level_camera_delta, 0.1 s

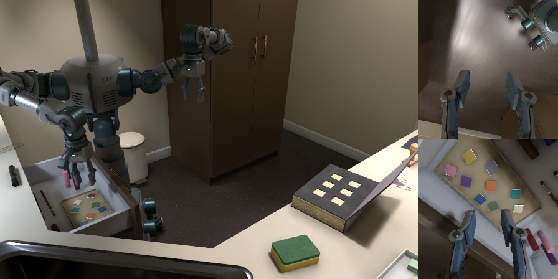R -408 591 856, 0 100 1, -100 0 6, 36. L -58 391 1102, 0 100 0, -81 0 59, 51. Base. Camera 743, 0 46 89, 100 0 0

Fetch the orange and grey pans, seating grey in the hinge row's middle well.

R496550494500501500500 L488525512501518500495
